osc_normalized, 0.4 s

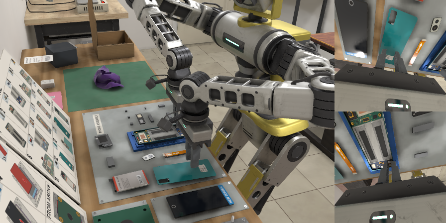R 303 23 36, 0 0 -100, -9 -100 0, 9. L 359 233 49, 0 0 -100, -9 -100 0, 23. Base. Camera 694 853 596, -34 -80 -50, -92 39 0

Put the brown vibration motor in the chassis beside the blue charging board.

[-0.002, 0.002, -0.024, 0.000, 0.000, 0.000, 0.88, 0.000, 0.000, 0.000, 0.000, 0.000, 0.000, 0.58, 0.000, 0.000, 0.000]
